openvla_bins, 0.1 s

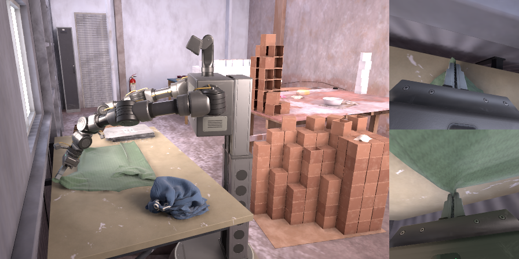R -728 112 1932, -55 83 10, 23 27 -93, 3. L -650 222 1449, -54 84 0, -39 -25 89, 3. Base. Camera 1467, 0 -96 -27

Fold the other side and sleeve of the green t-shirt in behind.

128 128 128 128 128 128 0 128 128 128 128 128 128 0 128 128 128
